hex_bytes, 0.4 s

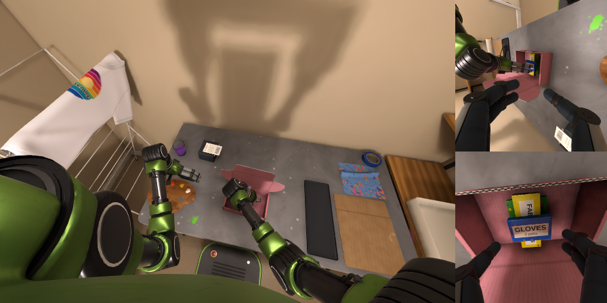R 107 931 311, 7 97 23, -96 0 27, 98, tips 0 -58 145, 12 57 147, -12 57 147. L -160 764 349, 75 64 -16, -60 76 24, 39, tips 0 29 145, 12 -27 146, -12 -28 146. Base. Camera 1785, 0 83 55, 100 0 0

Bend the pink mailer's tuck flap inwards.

7DF8067827FD7B180037D8008008008008008008008008008047FC801800800800B0C800800800800800800800800800800800800
